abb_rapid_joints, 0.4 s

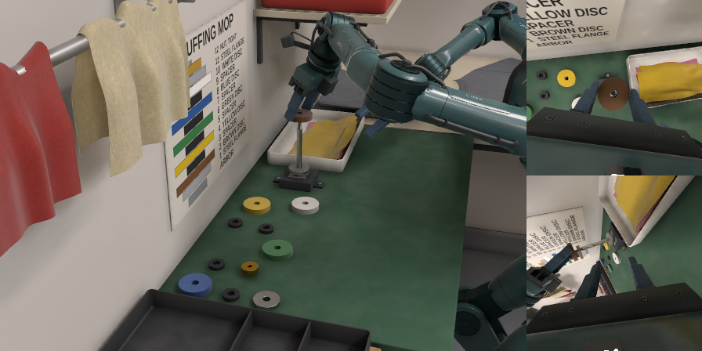R joints 104 69 -115 133 -135 21 -44, 448 -122 113, 59 66 -46, -31 -35 -89, 50. L joints 107 16 -94 80 88 -75 -135, 574 4 178, 40 -15 -90, -35 -94 0, 53. Torso joints 276. Base. Camera 229 1330 700, 28 -85 -44, -95 -30 -1
T_ROB_R: MoveAbsJ [104.2,69.2,-115.3,133.1,-135.1,20.9,-44.4], vmax, fine, tool0;
T_ROB_R: g_MoveTo 50.3;
T_ROB_L: MoveAbsJ [107.1,15.9,-93.9,79.6,88.3,-75.4,-134.9], vmax, fine, tool0;
T_ROB_L: g_MoveTo 53.4;
Set_torso [276.5];
Set_base [0.0,0.0,0.0];

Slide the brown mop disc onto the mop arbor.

T_ROB_L: MoveAbsJ [105.6,16.3,-94.6,81.0,86.7,-74.1,-133.7], vmax, fine, tool0;
T_ROB_L: g_MoveTo 51.8;
Set_base [-0.1,-0.2,0.0];
